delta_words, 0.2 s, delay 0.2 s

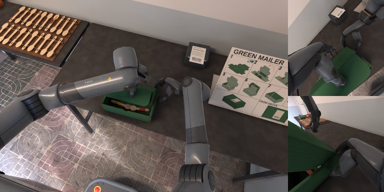R 74 813 452, -62 77 -16, -24 0 97, 56, tips 16 10 124, 27 83 125, 6 83 125, -16 83 121. L -23 700 425, -13 96 -26, -43 -28 -86, 84, tips 17 6 123, 28 -94 125, 6 -95 125, -17 -95 121. Base. Camera 1659, 0 88 47, 100 0 0

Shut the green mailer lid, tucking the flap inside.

R away 1 close 1t500500500i500500500r500500500 L down 36 away 3 tipaway 4 tipright 2 close 11t500491502i500500500m500500500r500500500 B500500500
